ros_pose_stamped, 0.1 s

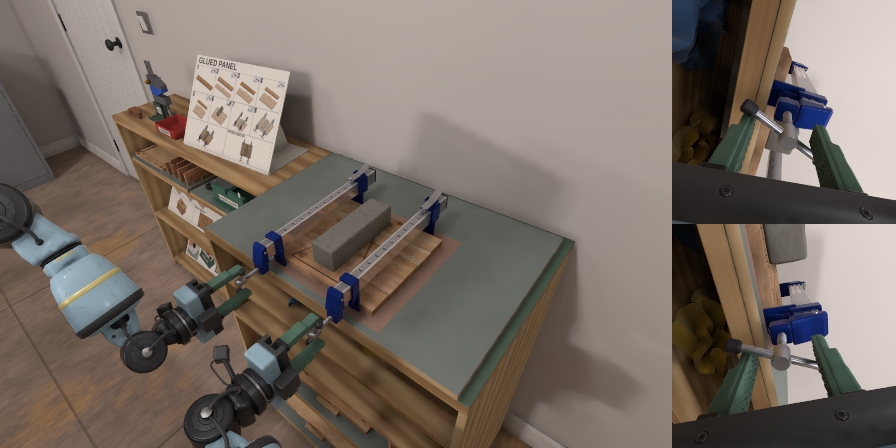R 656 -102 42, 100 1 0, 0 7 100, 53. L 652 103 36, 100 -1 0, 0 7 100, 53. Base. Camera 387 -445 612, 56 56 -61, 67 -74 -6
right_pose: {position: {x: 0.6560, y: -0.1021, z: 0.0420}, orientation: {x: 0.479, y: 0.521, z: 0.483, w: 0.516}}
right_gripper: {position: 0.0530}
left_pose: {position: {x: 0.6518, y: 0.1032, z: 0.0360}, orientation: {x: 0.484, y: 0.517, z: 0.480, w: 0.518}}
left_gripper: {position: 0.0531}
base: {forward: 0.0000, left: 0.0000, turn_left: 0.000}

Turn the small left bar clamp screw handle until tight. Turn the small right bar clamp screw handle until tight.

right_pose: {position: {x: 0.6558, y: -0.1020, z: 0.0422}, orientation: {x: 0.585, y: 0.400, z: 0.587, w: 0.392}}
right_gripper: {position: 0.0529}
left_pose: {position: {x: 0.6513, y: 0.1018, z: 0.0362}, orientation: {x: 0.588, y: 0.399, z: 0.581, w: 0.397}}
left_gripper: {position: 0.0529}
base: {forward: 0.0002, left: -0.0001, turn_left: 0.000}
